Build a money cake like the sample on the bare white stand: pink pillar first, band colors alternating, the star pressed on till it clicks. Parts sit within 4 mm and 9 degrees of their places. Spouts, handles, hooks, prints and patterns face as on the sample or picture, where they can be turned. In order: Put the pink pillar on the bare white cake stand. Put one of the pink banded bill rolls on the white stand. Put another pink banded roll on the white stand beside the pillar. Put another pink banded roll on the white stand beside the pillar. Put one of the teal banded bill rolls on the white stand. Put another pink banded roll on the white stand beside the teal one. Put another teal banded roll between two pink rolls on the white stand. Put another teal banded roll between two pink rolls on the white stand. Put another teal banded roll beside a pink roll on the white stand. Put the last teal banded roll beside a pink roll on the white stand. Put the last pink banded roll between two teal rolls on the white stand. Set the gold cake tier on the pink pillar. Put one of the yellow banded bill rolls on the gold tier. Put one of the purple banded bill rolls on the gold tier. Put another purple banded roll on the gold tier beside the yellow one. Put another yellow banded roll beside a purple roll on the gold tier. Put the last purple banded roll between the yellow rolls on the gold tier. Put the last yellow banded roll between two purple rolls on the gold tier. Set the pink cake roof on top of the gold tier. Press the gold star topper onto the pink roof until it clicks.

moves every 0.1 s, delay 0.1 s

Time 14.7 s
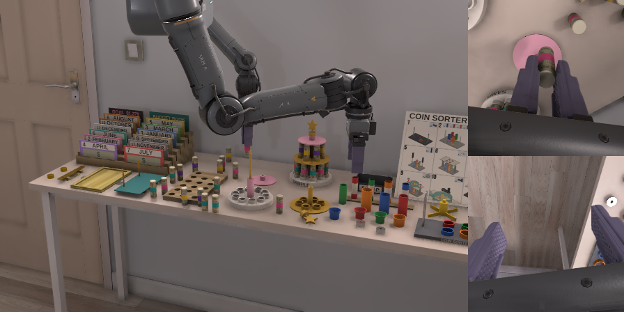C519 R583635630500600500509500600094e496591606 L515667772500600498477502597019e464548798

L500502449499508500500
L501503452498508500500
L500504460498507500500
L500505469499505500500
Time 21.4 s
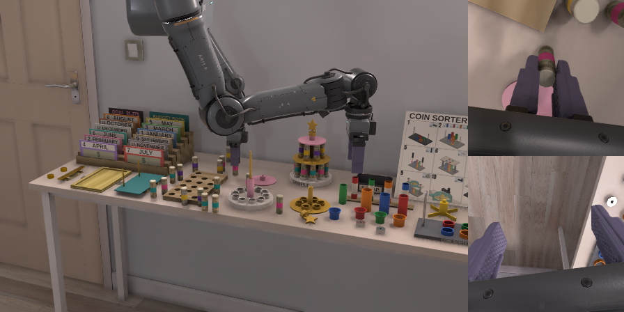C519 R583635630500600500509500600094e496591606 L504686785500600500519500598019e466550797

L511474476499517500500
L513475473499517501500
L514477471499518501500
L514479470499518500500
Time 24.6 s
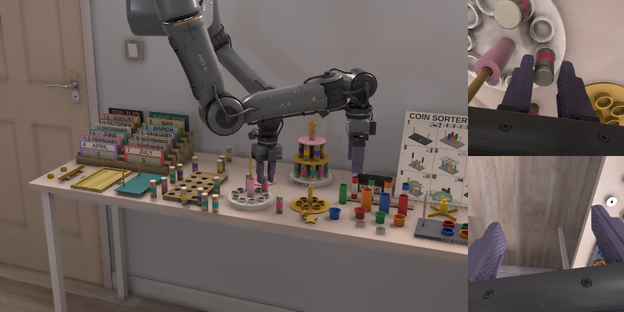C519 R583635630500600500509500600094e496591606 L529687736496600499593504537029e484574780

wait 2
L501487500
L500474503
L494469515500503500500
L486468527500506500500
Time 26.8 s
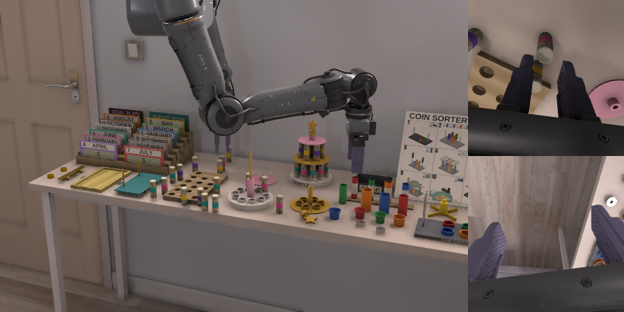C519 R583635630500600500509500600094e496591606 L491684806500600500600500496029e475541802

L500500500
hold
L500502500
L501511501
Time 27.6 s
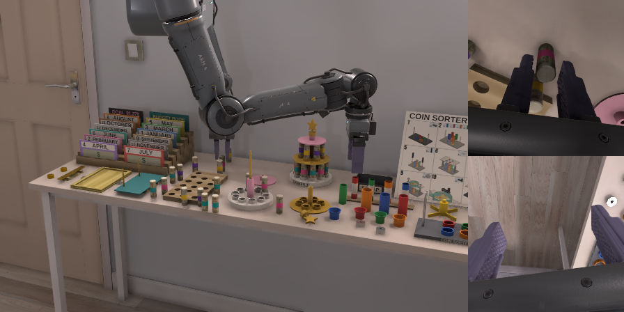C519 R583635630500600500509500600094e496591606 L491691806500600500600500495029e473549799

hold
hold
L500500500
hold
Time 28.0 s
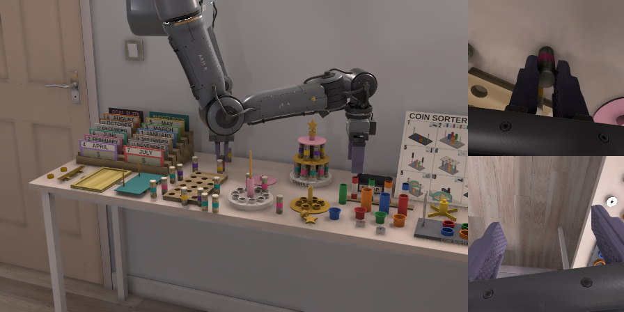C519 R583635630500600500509500600094e496591606 L491692806500600500600500496019e473550798

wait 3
L500488500
L501476498
L508469492501502499500
L515467480500503499500
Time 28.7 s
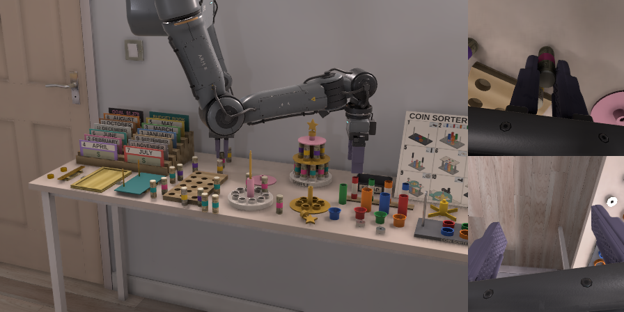C519 R583635630500600500509500600094e496591606 L492685806500600500600500495019e475540803

L520468471499503499500
L521471467500503499500
L516477461500504500500
L512483456499504500500
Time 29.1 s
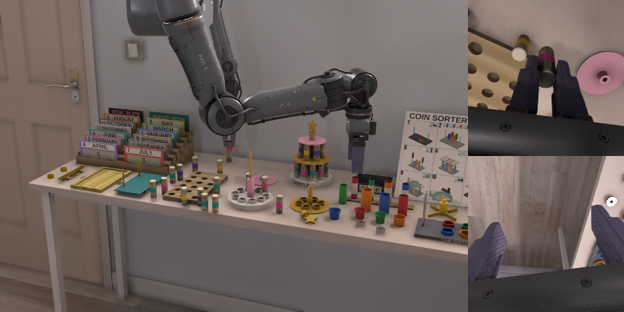C519 R583635630500600500509500600094e496592606 L500672792501600501599499490019e482529806

L508490453499503499500
L504494452500503499500
L501497450500504499500
L500499450499504499500
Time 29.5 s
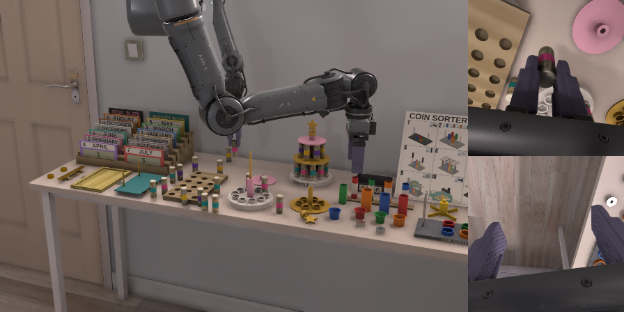C519 R583635630500600500509500600094e496591606 L504667771503600500599497484019e480533805

L498501451499503500500
L498502451500503500500
L498502452500503499500
L498502456500503499500
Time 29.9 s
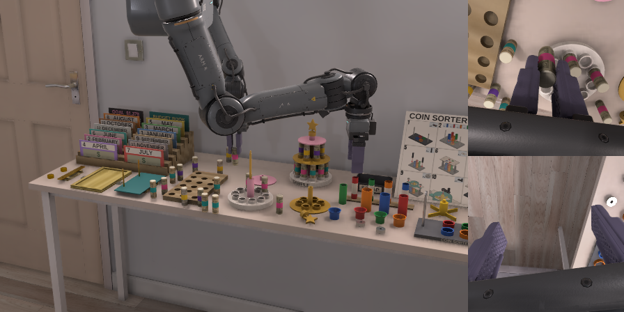C519 R583635630500600500509500600094e496591606 L504668749503600500598497479019e475546800

L498504464500503499500
L500506472
L499504484499501500500
hold
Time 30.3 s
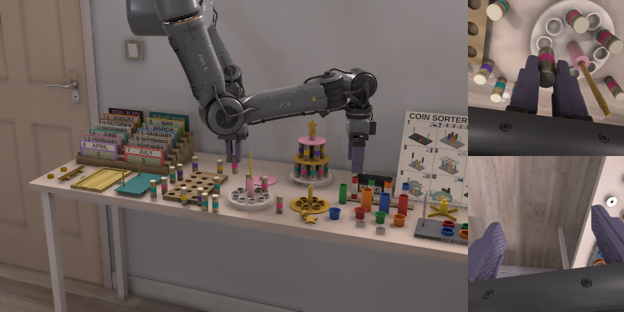C519 R583635630500600500509500600094e496591606 L503669734504600499597495476019e472555795

hold
hold
L500514500
L501527500
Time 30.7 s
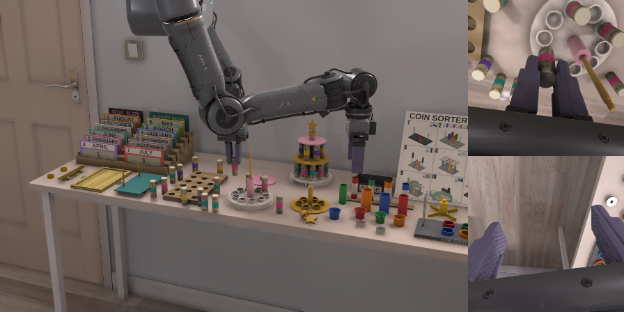C519 R583635630500600500509500600094e496591606 L503670734505600499597495476019e471557794

L500531499
L500530501
L500523501
L499515500
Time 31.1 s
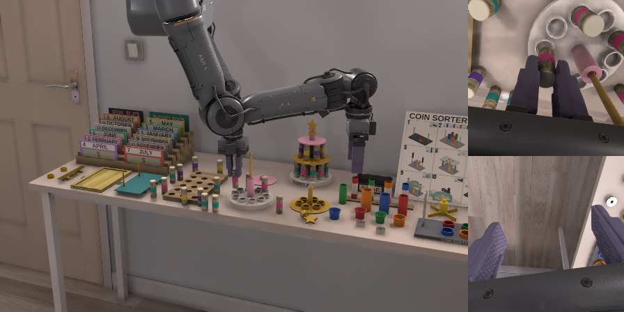C519 R583635630500600500509500600094e496591606 L503684734504600499597496476019e470564789

L501509500
L500505500501500500510
hold
hold
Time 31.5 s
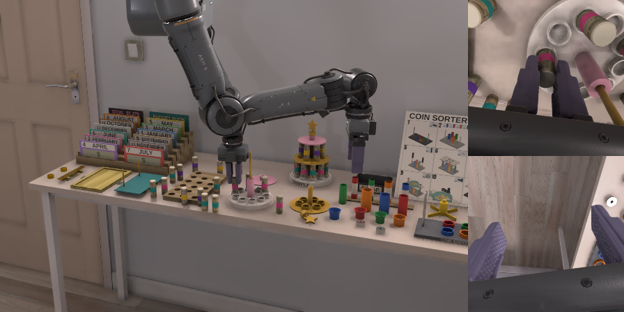C519 R583635630500600500509500600094e496591606 L503687734504600499597496476019e470566787

L500501501
hold
L500500500
hold
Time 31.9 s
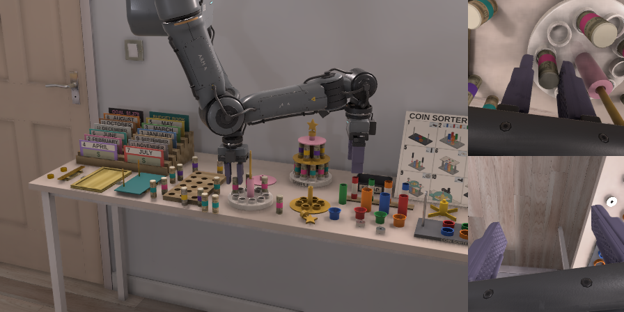C519 R583635630500600500509500600094e496591606 L503687734504600499597496476029e470566787

hold
L499487500
L497475502500501500500
L484475513500504501500
L470480523500508501500
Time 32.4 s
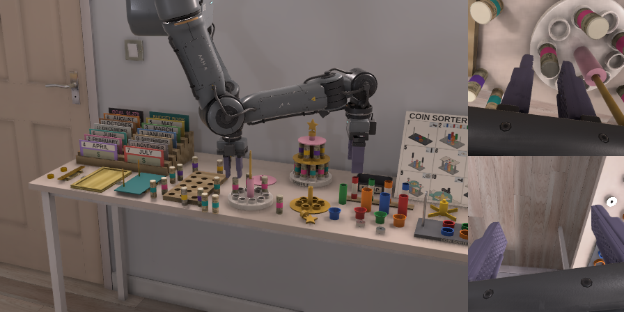C519 R583634630500600500509500600094e496591606 L500679737504600499596496473029e470559792

L462485529500511501500
L460488531500511501500
L459490531500511500500
L458492532500511500500
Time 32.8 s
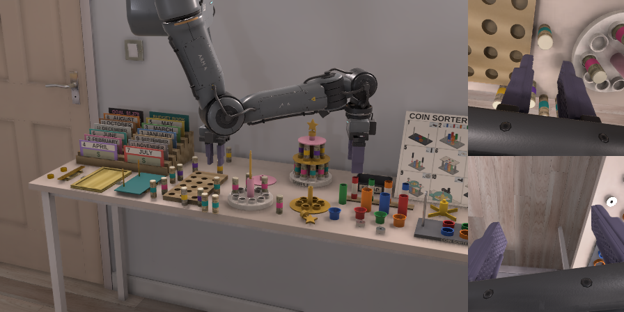C519 R583635630500600500509500600094e496591606 L482673750503600499590497457029e471544801

L457494532500511501500
L458496532501511501500
L458501532501511501500
L459507532500511501500
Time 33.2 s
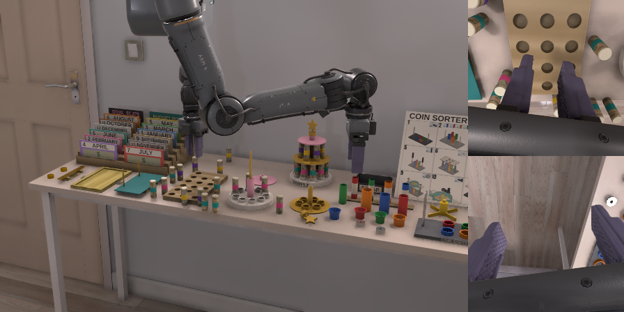C519 R583635630500600500509500600094e496591606 L463672764501600499582499442029e471536804

L463516528500510501500
L467524524501509500500
L474526518501508500500
L483522513501507501500
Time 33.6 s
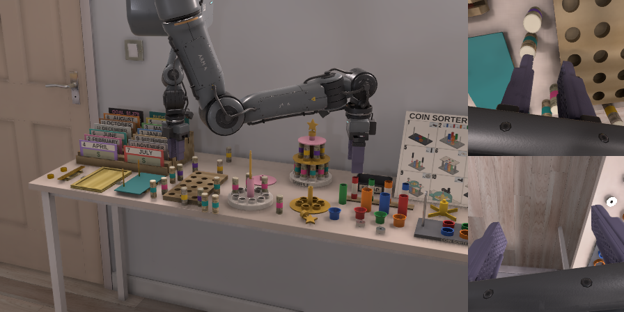C519 R583635630500600500509500600094e496591606 L448681774500600500573499431029e464541801

L492513507
L498504502500501500500
L500500501
hold
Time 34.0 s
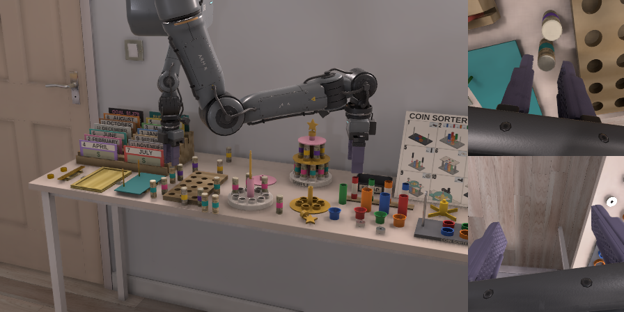C519 R583635630500600500509500600094e496591606 L446684776500600500570500428029e462544799

L500502500
L501511499500502500500
L502519499500504500500
L501518499
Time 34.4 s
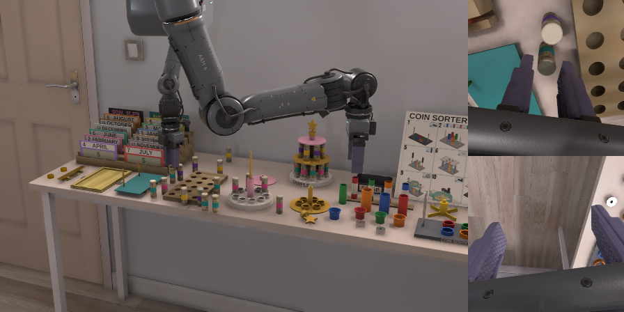C519 R583635630500600500509500600094e496592606 L446689776500600500568500426029e461548797

L500511500500501500488
L500505500
L499502500
L500501500
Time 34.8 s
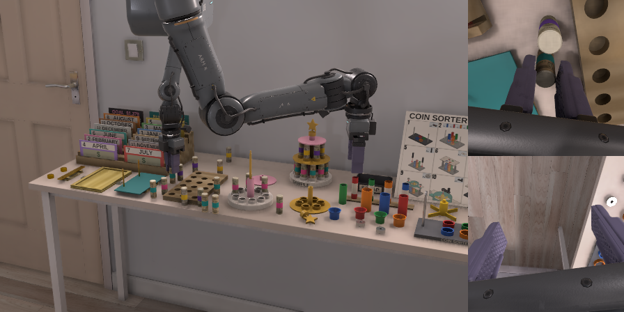C519 R583635630500600500509500600094e496591606 L446692776500600500567500426019e460550796

hold
L500501500
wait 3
L500489500
L501477499500499500500
L508470494500492500500
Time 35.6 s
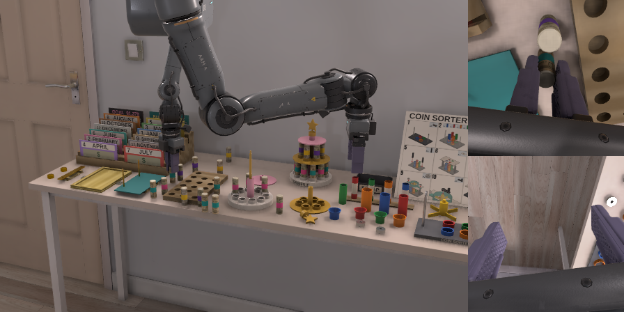C519 R583635630500600500509500600094e496592606 L446689776500600500567500426019e461546798

L515468486500486500500
L521470480500483500500
L524472478500481499500
L528477475499481499500
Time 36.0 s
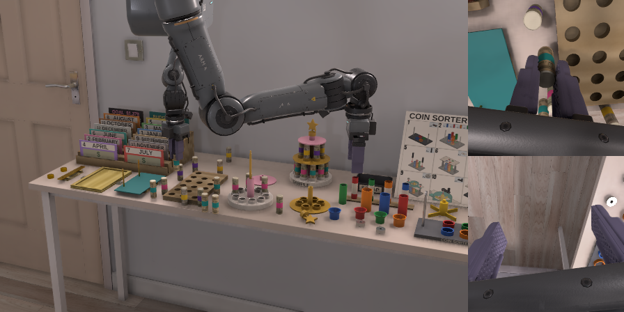C519 R583635630500600500509500600094e496592606 L454675769500600500582500442019e468537803

L530483473499482499500
L532489471500482499500
L532492470500481500500
L533495470500481500500
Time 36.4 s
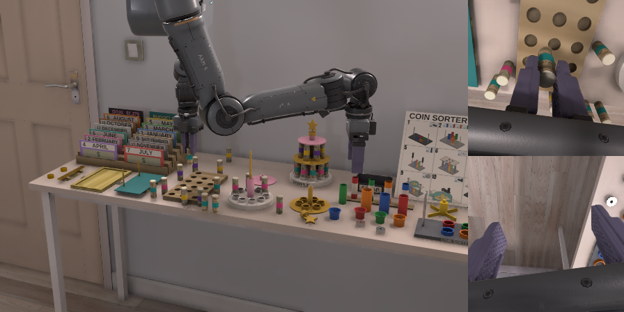C519 R583635630500600500509500600094e496592606 L467668757502600500595498468019e471536804

L533498470500482499500
L532500470499482499500
L533501470499482499500
L533501471500482499500
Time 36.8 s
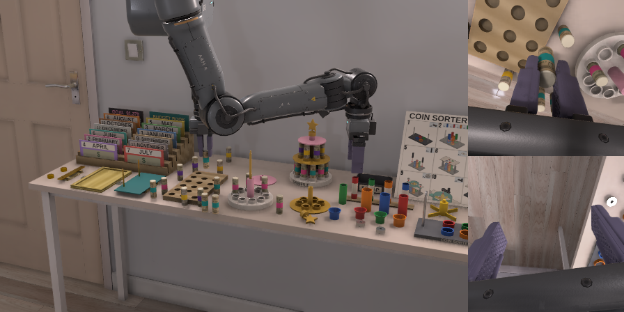C519 R583635630500600500509500600094e496591606 L482667744503600500600497496019e470544801

L532501471500481500500
L531501471500482500500
L530502473500483499500
L525505478500486499500
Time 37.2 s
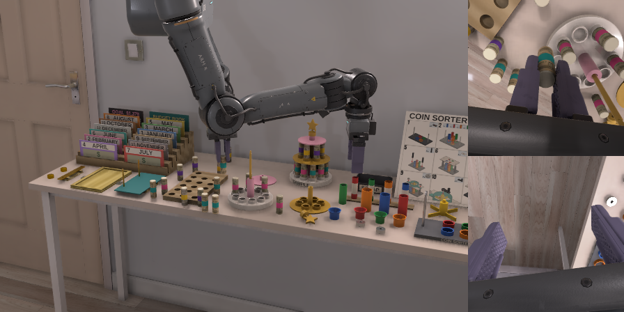C519 R583634630500600500509500600094e496591606 L497668732504600501597496524019e467557793

L519506483500489500500
L510504490500494500500
L503501497500498500500
hold
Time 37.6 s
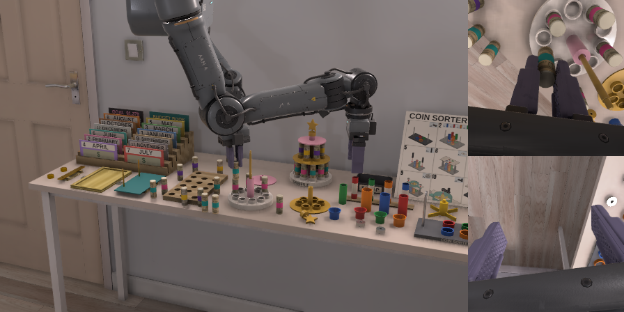C519 R583634630500600500509500600094e496591606 L504669726504600502593496537019e466564788

hold
L499500500
hold
L500507500
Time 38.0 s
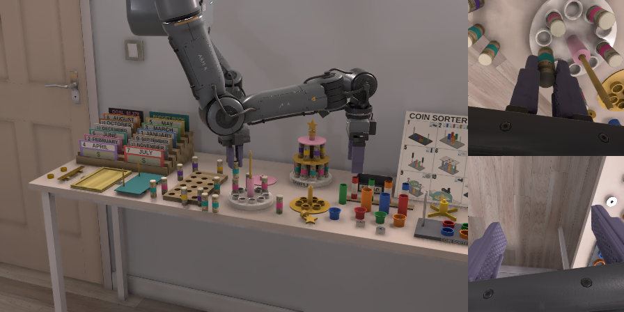C519 R583635630500600500509500600094e496591606 L504669726504600502593496537019e466563789

L500519500
L499528500
L499531500
L500527500
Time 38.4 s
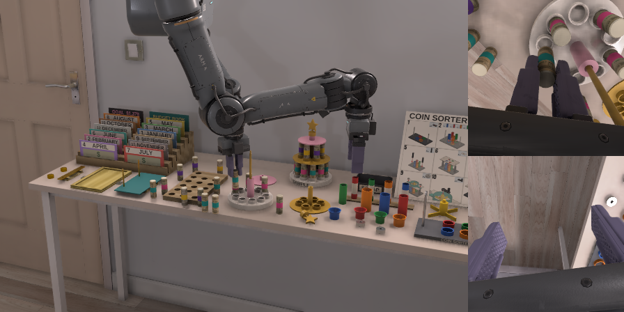C519 R583635630500600500509500600094e496592606 L504680726504600502593496537019e466568784

L500520500
L500512501
L500506500
L501503500
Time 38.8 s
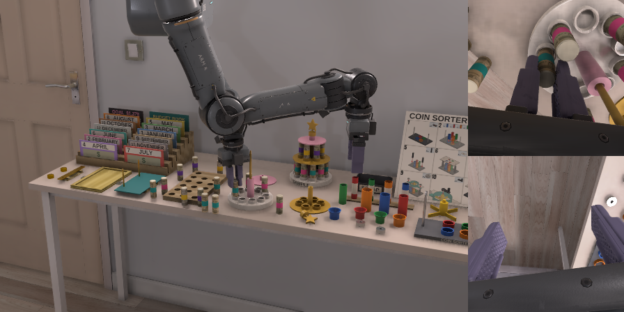C519 R583635630500600500509500600094e496591606 L504687726504600502593496537019e467571782

hold
L500501500
hold
hold
L500501500500500500510
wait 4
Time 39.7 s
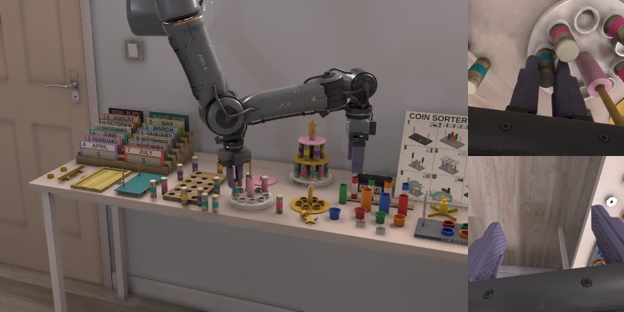C519 R583635630500600500509500600094e496592606 L504687726504600502593496537029e467571781

hold
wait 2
L500487500
L497475501
L486471506500503500500
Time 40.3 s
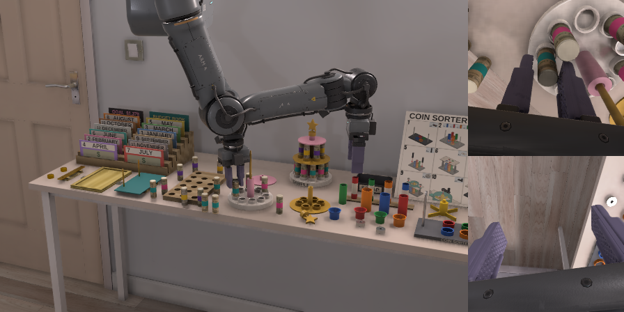C519 R583634630500600500509500600094e496591606 L504683726504600501593496537029e466568784

L473474509500506501500
L462483514500507501500
L456494517500507501500
L453501518500507501500
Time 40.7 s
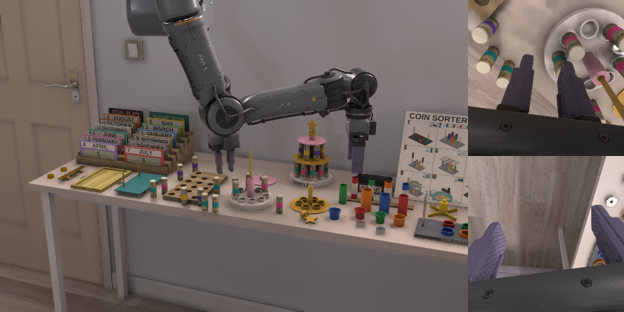C519 R583634630500600500509500600094e496591606 L490674730503600501596497529029e465557793

L453503518500507500500
L453504519500507500500
L454505518500507501500
L454506518500507501500
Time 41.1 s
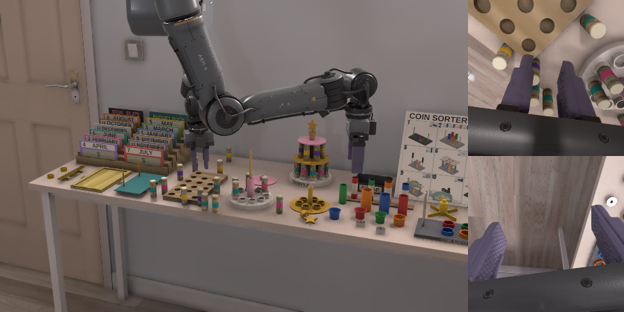C519 R583635630500600500509500600094e496591606 L469675738502600501598498518029e461551796

L454507518500507501500
L456509517500507501500
L461511515500506501500
L470515512500505501500
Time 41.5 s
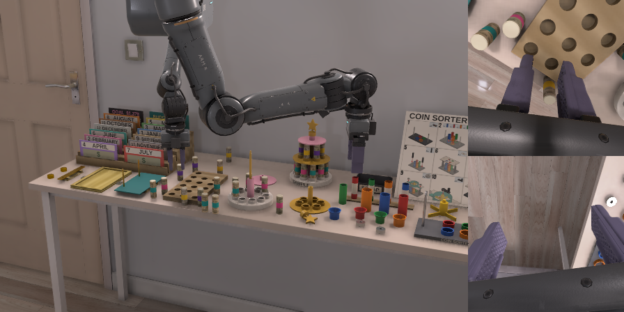C519 R583635630500600500509500600094e496591606 L449679745501600500600499508029e456550795

L481518508500504500500
L490512503
L497503501
hold
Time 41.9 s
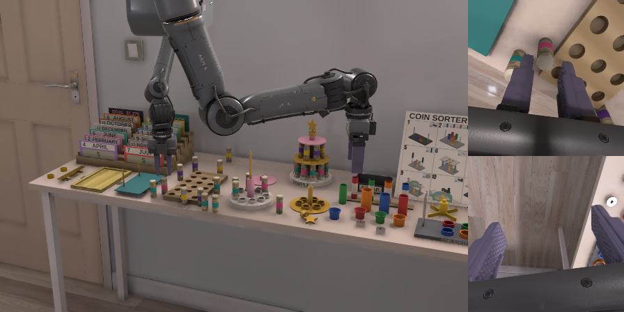C519 R583635630500600500509500600094e496591606 L442684748500600500600500503029e453553792

hold
L501512500500499500500
L501522501500498500500
L501518499
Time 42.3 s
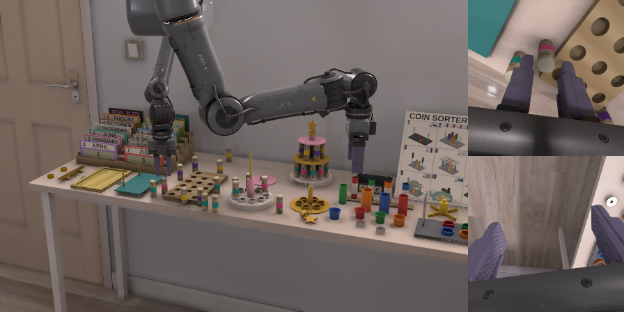C519 R583635630500600500509500600094e496592606 L442688749501600500600499504029e452556790

L500510500500500501488
L500506501
hold
hold
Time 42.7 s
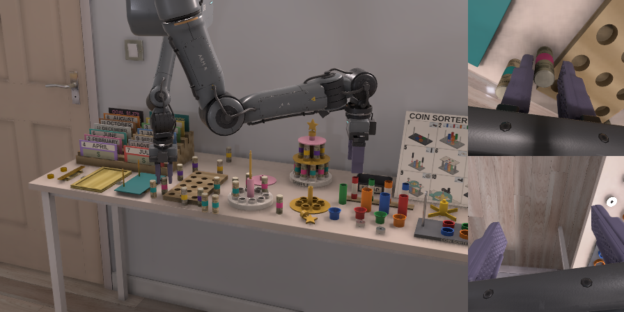C519 R583634630500600500509500600094e496591606 L442692749500600500600500505028e452558788

hold
hold
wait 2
L500489500
L501478500500501500500
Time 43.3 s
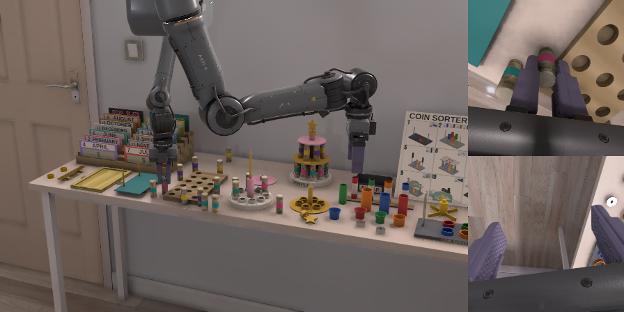C519 R583635630500600500509500600094e496592606 L442692748500600500600500505019e452556789

L504476499500507500500
L508479496500514500500
L512482494500517500500
L514483494500518500500
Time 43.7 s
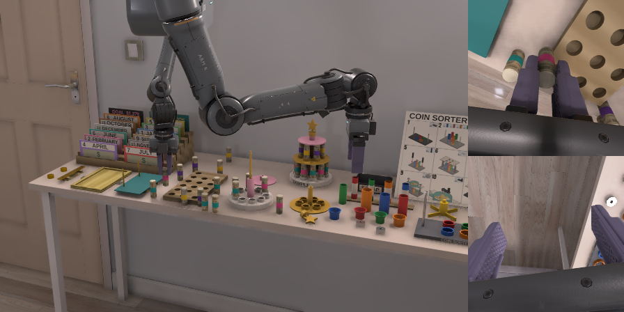C519 R583635630500600500509500600094e496592606 L445682747500600500600500490019e457551794

L514484493500518500500
L516485493500518500500
L516486492500518501500
L517487492500518501500
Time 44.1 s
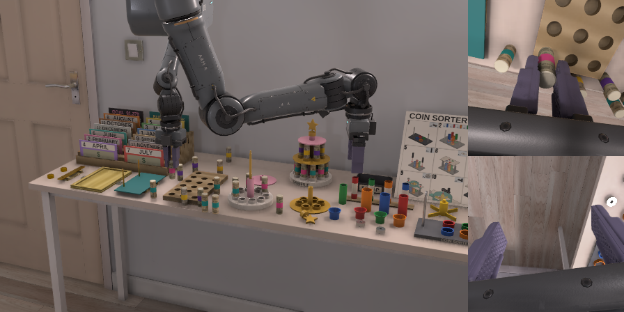C519 R583635630500600500509500600094e496591606 L451674745499600501593501463019e462548798

L519490491500518500500
L520491491500518500500
L520493491500518500500
L520494491500518500500
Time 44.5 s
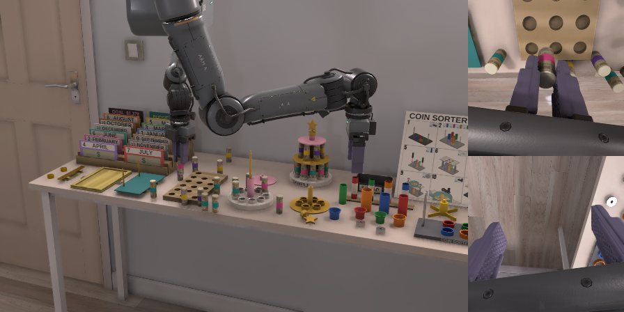C519 R583635630500600500509500600094e496591606 L460670741499600501579501438019e467547799

L520495490500518500500
L521496490500518500500
L522497490500518500500
L522498490501518500500
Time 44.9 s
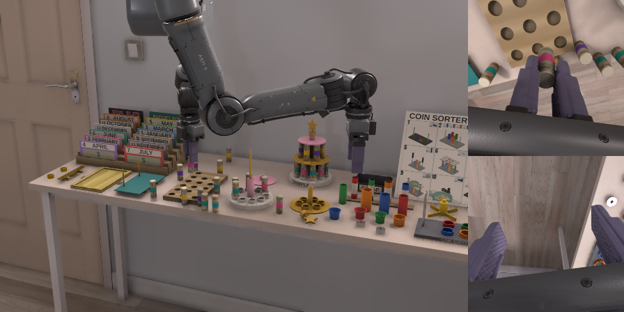C519 R583635630500600500509500600094e496591606 L469668737499600501558502419019e471548799

L521499490501518501500
L521500490500518501500
L521500491500517500500
L521500490500517500500
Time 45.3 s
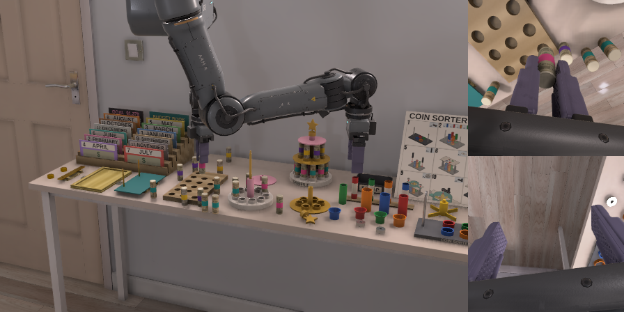C519 R583635630500600500509500600094e496591606 L479667733499600503533503406019e475551798

L521500490500518500500
L522500490501518500500
L521500490501518500500
L521500490500518500500
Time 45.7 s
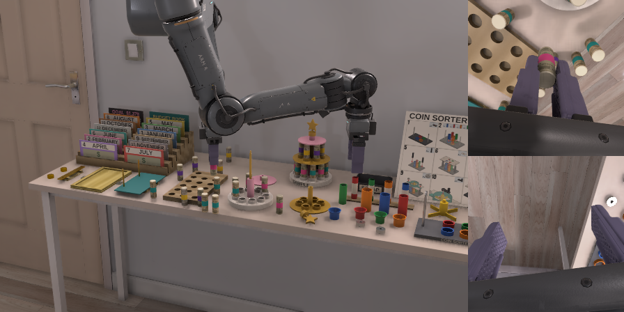C519 R583635630500600500509500600094e496591606 L489667728500600504506504400019e478556795

L521501491500518501500
L521501491500518501500
L522501489500518500500
L521501490501518500500
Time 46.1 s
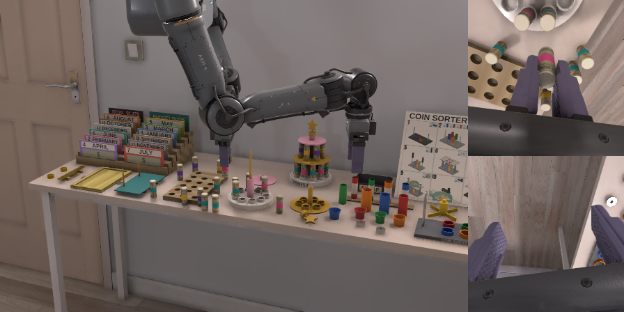C519 R583635630500600500509500600094e496591606 L498668724501600503478503403019e483561792

L520502490501517500500
L519502491500516500500
L516504493500514500500
L512504495500511500500
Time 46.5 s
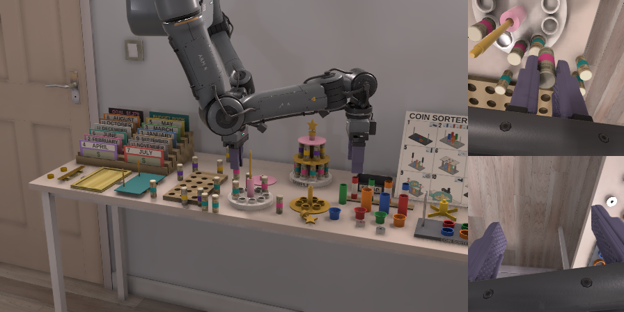C519 R583635630500600500509500600094e496591606 L507668720502600504453504412019e488565788

L506503497500506500500
hold
hold
hold
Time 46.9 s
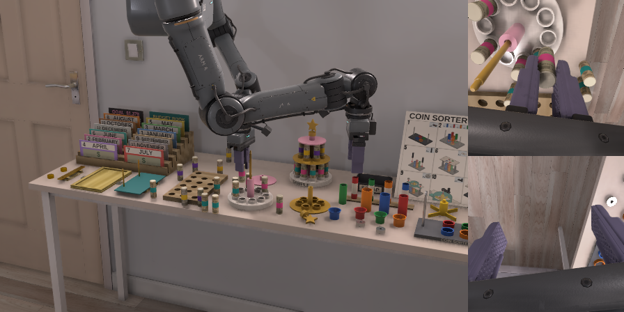C519 R583635630500600500509500600094e496591606 L509670719502600504447504416019e489566787

L500513499
L500526499
L500531499
L501530500
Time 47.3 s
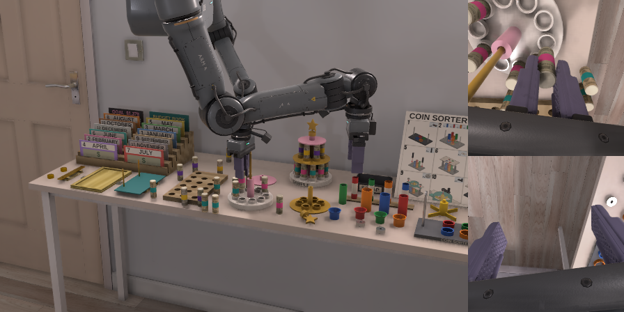C519 R583635630500600500509500600094e496591606 L509679719502600504447504415019e489570784

L500524500
L500516500
L500508501
L500504500500500500510
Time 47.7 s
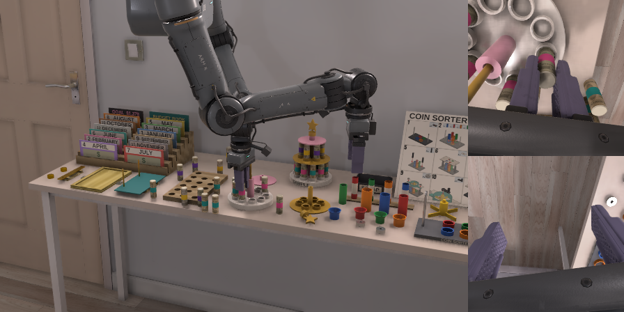C519 R583635630500600500509500600094e496591606 L509687719502600504447504415019e490572781

hold
hold
L500500500
hold
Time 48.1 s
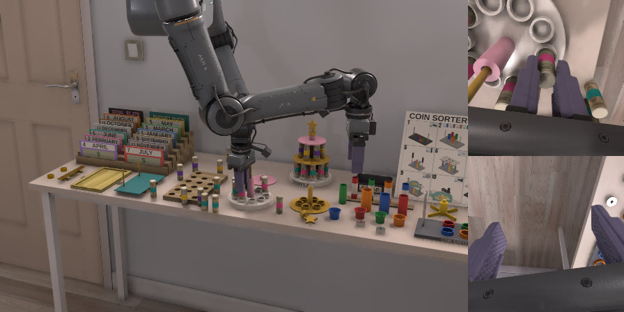C519 R583635630500600500509500600094e496591606 L509687719502600504447504415029e490573781

hold
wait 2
L500488500
L497475499500501500500
L486471497500505500500
